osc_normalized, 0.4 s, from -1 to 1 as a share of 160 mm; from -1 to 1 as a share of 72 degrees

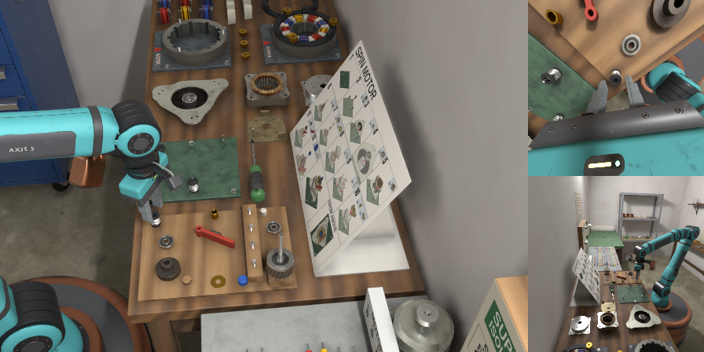R 380 -13 858, 0 0 -100, -76 -64 0, 32. Camera 233 -841 1801, 30 62 -73, 89 -46 -1

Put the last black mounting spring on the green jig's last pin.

[0.001, -0.004, -0.099, 0.000, 0.000, 0.000, 0.42]
